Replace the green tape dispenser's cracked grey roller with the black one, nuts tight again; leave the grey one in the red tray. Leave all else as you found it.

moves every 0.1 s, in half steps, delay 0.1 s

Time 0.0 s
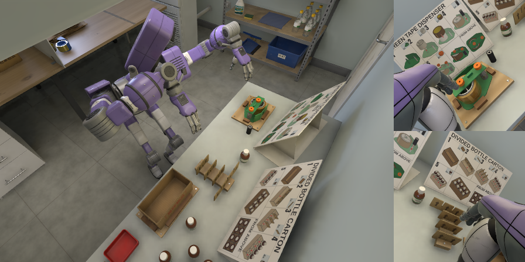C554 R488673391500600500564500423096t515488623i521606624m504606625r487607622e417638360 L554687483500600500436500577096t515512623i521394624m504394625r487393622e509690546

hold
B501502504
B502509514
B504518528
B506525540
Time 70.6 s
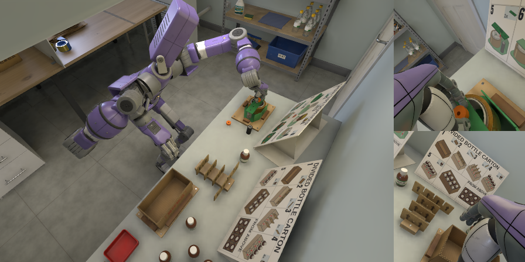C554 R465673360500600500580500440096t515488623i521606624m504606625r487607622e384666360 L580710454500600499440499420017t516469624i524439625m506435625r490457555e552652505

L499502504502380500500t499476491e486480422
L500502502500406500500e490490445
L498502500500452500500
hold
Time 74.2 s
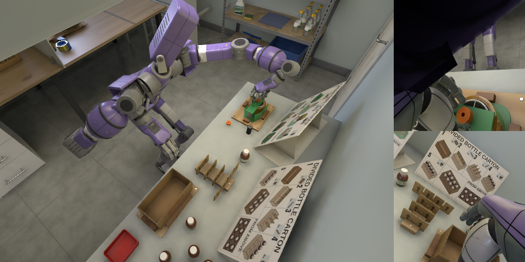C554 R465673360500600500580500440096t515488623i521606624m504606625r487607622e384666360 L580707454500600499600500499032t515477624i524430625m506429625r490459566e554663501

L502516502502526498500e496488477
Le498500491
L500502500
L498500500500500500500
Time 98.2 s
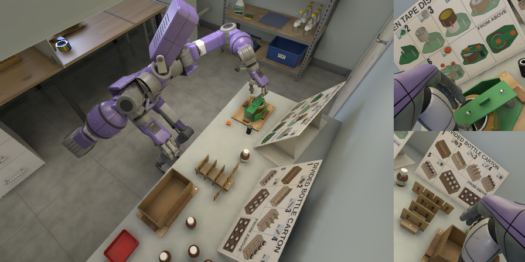C554 R465673360500600500580500440096t515488623i521606624m504606625r487607622e384666360 L575702452499600501421499561032t515477624i524429625m506430625r490460566e547664541

L493500460
L496500487
hold
L502500500
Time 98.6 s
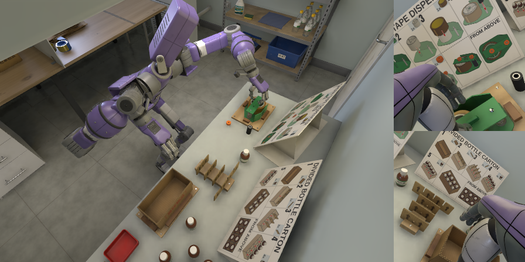C554 R465673360500600500580500440096t515488623i521606624m504606625r487607622e384666360 L574702447499600500420499561032t515477624i524429625m506430625r490460566e548664537

L502504500t500498500i500501500m500503500
L502526498t500496500i500504500m500505500
L500546498498500498500t500496500m500505500
L500546498t500496500i500504500m500505500
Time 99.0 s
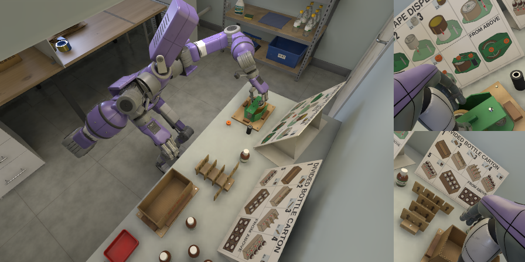C554 R465673360500600500580500440096t515488623i521606624m504606625r487607622e384666360 L574706446500600500421500561025t515474624i524433625m506434625r490460566e549665537

L500530500t500497500i500504500
L500514500t500497500i500504500
Li500501500m500502499
Lt501489497i499504499m500506498r500499498
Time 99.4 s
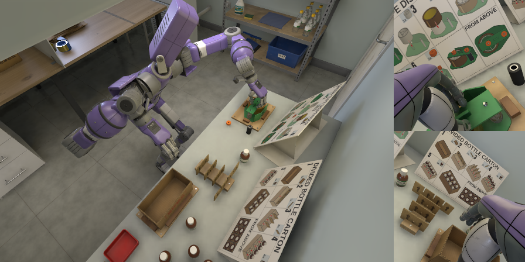C554 R465673360500600500580500440096t515488623i521606624m504606625r487607622e384666360 L574710446501600500421501561018t515471624i524437625m506438625r490460566e549667537

Lt500499500i499500500m500501500r500500501
Lt500493498i500504499m500503499r500500499
L500500500t499501502i501502501m500502501r500500501
Lt499500501m500504501
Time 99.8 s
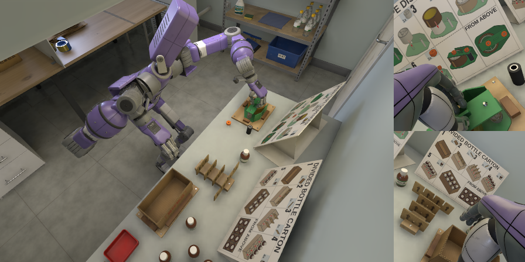C554 R465673360500600500580500440096t515488623i521606624m504606625r487607622e384666360 L574710446501600500421501561009t516465623i523440625m506442624r490460565e549667537

Lt499505501i500503501m500503501r500500501
Lt500504500i500505500m500505500
Li500506500m500505500
Li500506500m500505500
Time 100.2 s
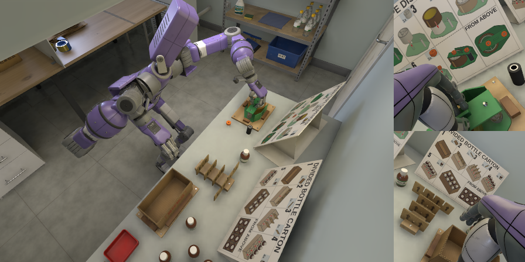C554 R465673360500600500580500440096t515488623i521606624m504606625r487607622e384666360 L574710446501600500421501561008t515469624i524444626m506447626r490460566e549667537

Lt500499500m500501500
Lt501491498i499503498m500504497r500500499
Lt501483495i498506496m499507495r500500497
Lt502480493i498508496m499509495
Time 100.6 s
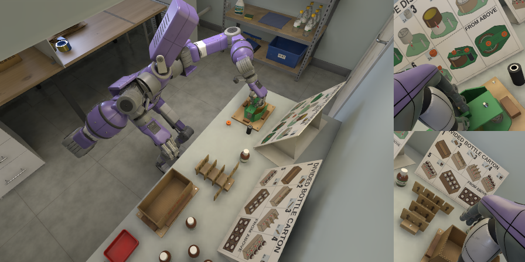C554 R465673360500600500580500440096t515488623i521606624m504606625r487607622e384666360 L574710446501600500421501561002t515465623i523448624m507449625r490460565e549667537

Lm499509495r500500497
Li498508497m499510495r500500497
hold
Lr500500497
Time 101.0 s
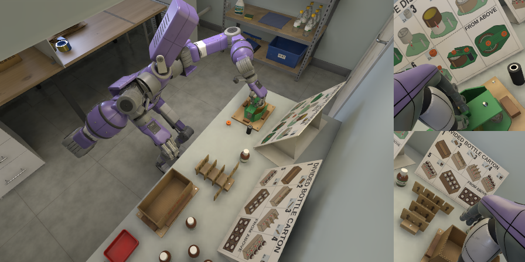C554 R465673360500600500580500440096t515488623i521606624m504606625r487607622e384666360 L574710446501600500421501561001t515464623i523448625m507449625r490460561e549667537

hold
Lr500499497
hold
L500492500
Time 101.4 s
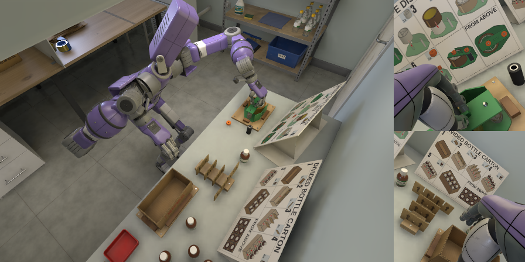C554 R465673360500600500580500440096t515488623i521606624m504606625r487607622e384666360 L574710446501600500421501561001t515464623i523448625m507449625r490459558e549667537

L500484500502500502500r500499499
L500474500
L502466502500496500500
L521458518500470500500r500499499e499480496
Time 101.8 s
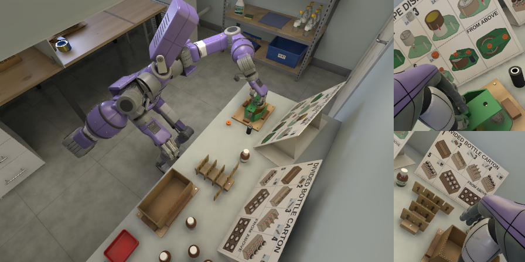C554 R465673360500600500580500440096t515488623i521606624m504606625r487607622e384666360 L575706447500600500420500560001t515465623i523448625m507449625r490458557e549666537

L544458537500442500500e500476492
L565470555500422500500e500478488
L577490566502414500500
L582500571502412500500
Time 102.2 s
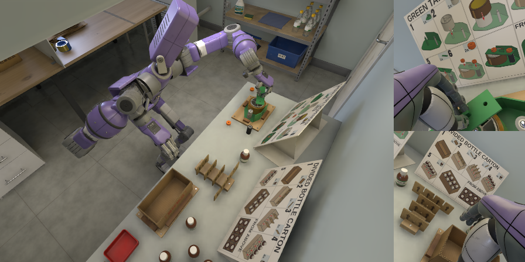C554 R465673360500600500580500440096t515488623i521606624m504606625r487607622e384666360 L586700457499600500401499515001t515465623i523448625m507449625r490457556e549662535

L584504571502410498500
L583514569502410498500
L581528568502408498500e514502458
L563556553502414498500e515512454
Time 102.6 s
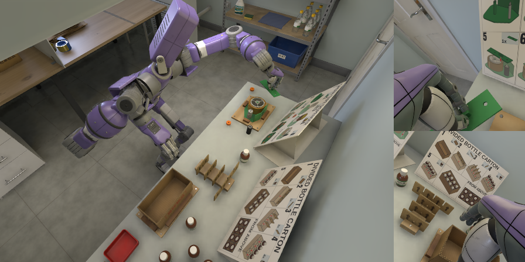C554 R465673360500600500580500440096t515488623i521606624m504606625r487607622e384666360 L603702471499600500412499452001t515465623i523448625m507449625r490457556e551662528

L544578539500424498500e517520452
L523586521502452498500
L509568508
L500542502
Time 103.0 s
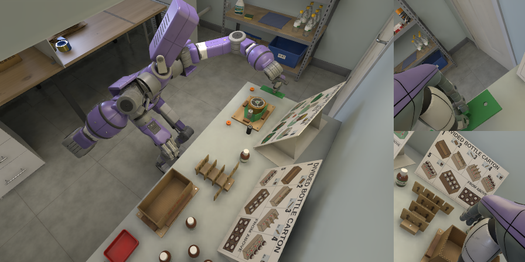C554 R465673360500600500580500440096t515488623i521606624m504606625r487607622e384666360 L609717476500600500435500424001t515465623i523448625m507449625r490457556e554667522

L500516500500500500500
Lt501482494
hold
L500502500
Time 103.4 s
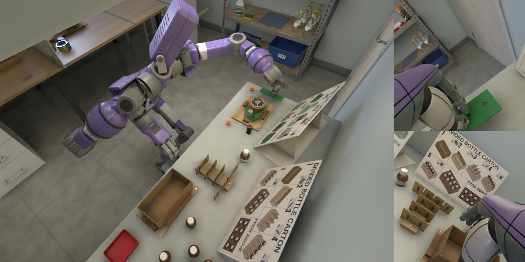C554 R465673360500600500580500440096t515488623i521606624m504606625r487607622e384666360 L609720476500600500435500424001t515464623i523448625m507449625r490457556e554668522

L500518500
L500532500498500500500
L500536502
L500528502
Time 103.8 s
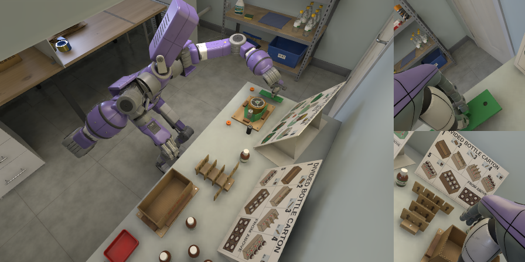C554 R465673360500600500580500440096t515488623i521606624m504606625r487607622e384666360 L609725476500600499435499424001t515464624i523448625m507449625r490457556e554670522

L498520500
L498516498
hold
hold
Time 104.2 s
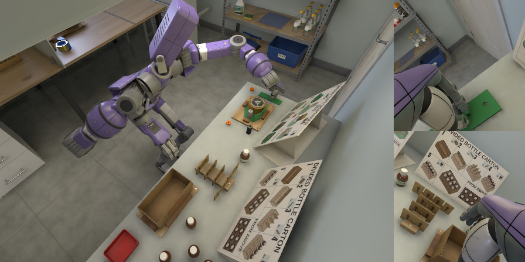C554 R465673360500600500580500440096t515488623i521606624m504606625r487607622e384666360 L609728476500600499435499424001t515464624i523448625m507449625r490457556e554672522

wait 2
Rr500499500
Ri501500500m501500500r500480501
Ri502500500m502500500r501448487
Ri502500500r502438457
Rr502459447
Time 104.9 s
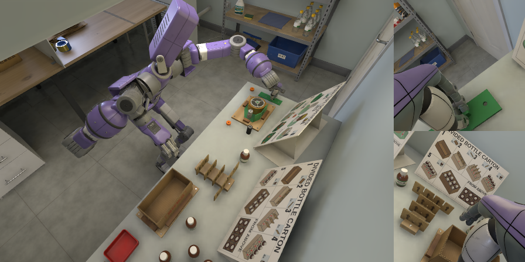C554 R465673360500600500580500440096t515488623i523605624m505606625r488567616e384666360 L609728476500600499435499424001t515464624i523448625m507449625r490457556e554672522

Lt500482493i499507497
Rr501498487
Rr500500495
R506502503t500503501i500494501m500497500 Lt500487495i499505498m499508496
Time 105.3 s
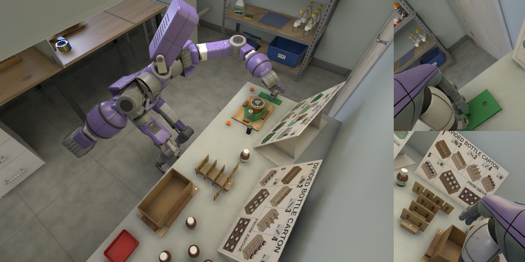C554 R465673360500600500580500440096t515488623i523606624m506606625r490539569e384666360 L609728476500600499435499424001t515464624i524448625m507449625r490457556e554672522

R527506519500496500500t500508501i500489501m500492500 L500502500t500495499i499502500m500503499
R551512540500490500500t500512501i501486501m500488500 L502504500t500501500i500499500m500499500
R573518557500486500500t500512500i501488500m500488500 Lt500501500i500499500m500499500
R586520563500486500500t500511500i500489500m500488500 Lt500501500i500498500m500498500
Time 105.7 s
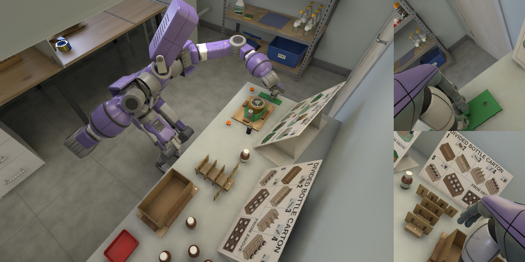C554 R472675365500600500582500443081t515498624i524592626m506596625r490540566e391663357 L609728476500600499435499424003t515466624i524448625m507448625r490457556e554672522

R591520566500484500500t500512500i500489500m500488500 L500504500t500502500i500497500m500497500
R592522571500484500500t500514500i500488500m500488500 L500500500t500506500i500491500m500492500r500501502
R591522568500484500500t500512500i500489500m501488500 L500488502t500513500i501483500m500482500r500501505
R591522568500484498500t500510500i500495500m501489500 L500468500t500518500i500481500m500482500r500501505
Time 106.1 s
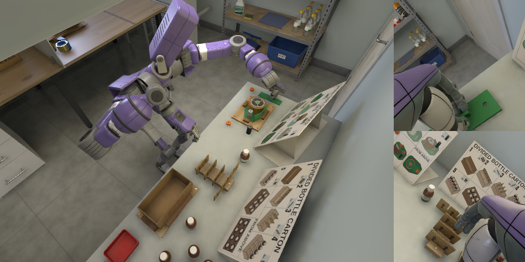C554 R490679379499600500588501453051t515513624i524577626m506581625r490540566e412658354 L609728476500600499435499424013t515470624i524441625m507442625r490458557e554671522

R589520568500484498500t500502500i500497500m500495500 L500438500t500509500i500489500m500488500r500501506e498472502
R589520568500484498500t500502500m500497500 L500418500500504500500t500501500m500496500r500501505e495462505
R589520568500484498500t500503499i500496499m500497499 L500418502500526500500r500501504
R591522568500484498500t501519496i499489498m500490497r500501498 L497424504500554500500t500497500
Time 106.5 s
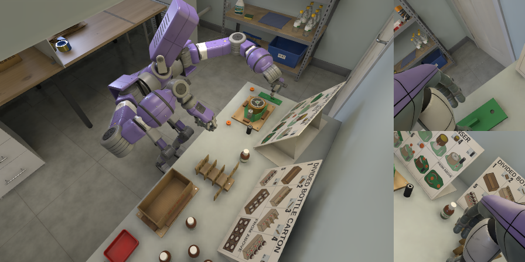C554 R509683394500600500593500463039t515519624i524573626m506573625r490540566e434655355 L609714476500600499432499426038t515481624i524427625m507427625r490459564e553665524

R589522568500484498500t500502500i500499500m500499500r501500500 L493442513500580500500
R589520568500484498500i500503501m500503501e593496536 L488450522500594500500
R591522568500484500500r500500501 L482460531500602500500
R589520566500486498500 L479466535500602500500
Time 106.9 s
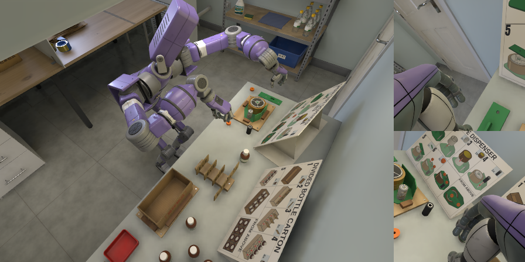C554 R528688408500600500597500474032t515524624i524571625m507571625r490540566e455655363 L607702479500600500403500477036t515479624i524427625m507427625r490460566e546665543

R589522566500486498500i500501500 L478474539500600500500
R589520566500484498500 L479480537498590500500
R591520568500484498500e577508564 L485490526498560500500
R589520568500484498500e569504566
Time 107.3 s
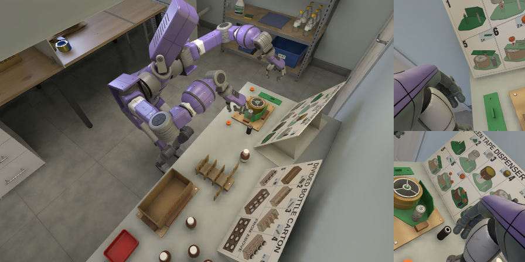C554 R547692423499600500599501485035t515522624i524572626m507572625r490540566e472657375 L603697487501600500410500543036t515479624i524427625m507427625r490460566e537670556

R588524564500484498500 L500500500
R583528558500484498500
R565540545500488498500
R539544528498492498500
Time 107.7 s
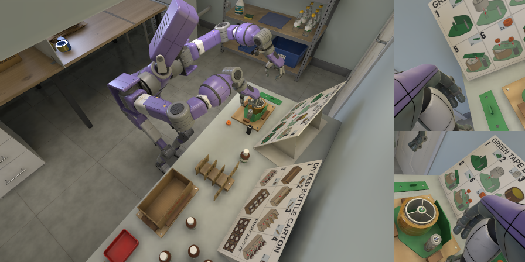C554 R565698437499600500600501497035t515522624i524572626m507572625r490540566e484661389 L602697487500600500411500546036t515479624i524427625m507427625r490460566e537669556

R517532509
R506512501500498498500
hold
hold
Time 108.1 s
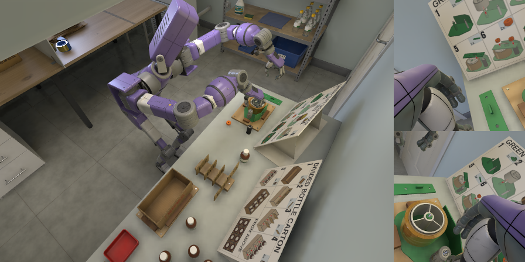C554 R568703439500600500600500499035t515522624i524572626m507572625r490540566e486664391 L602697487500600500411500546036t515479624i524427625m507427625r490460566e537669556

hold
hold
R500528500
R500554498
R500558498e498526491
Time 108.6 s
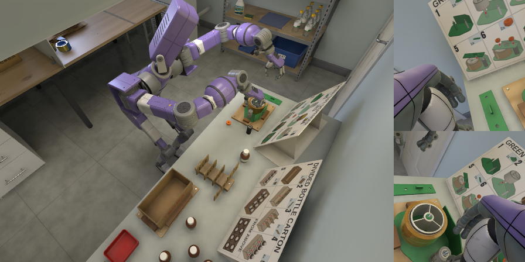C554 R568707439500600500600500500035t515522624i524572626m507572625r490540566e486667390 L602697487500600500411500546036t515479624i524427625m507427625r490460566e537669556

R500542498e497516493
R500530500
R500520500
R500510502
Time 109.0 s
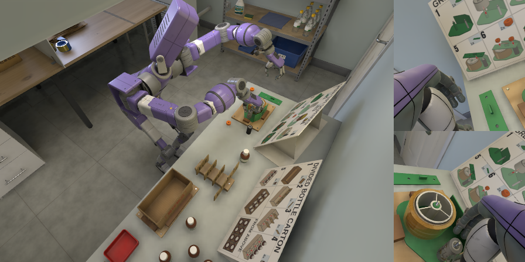C554 R568715439500600500600500499035t515522624i524572626m507572625r490540566e486670389 L602697487500600500411500546036t515479624i524427625m507427625r490460566e537670556

R500504500
hold
hold
Rt500502500i500497500m500497500
Rt500508500i500491500m500492500
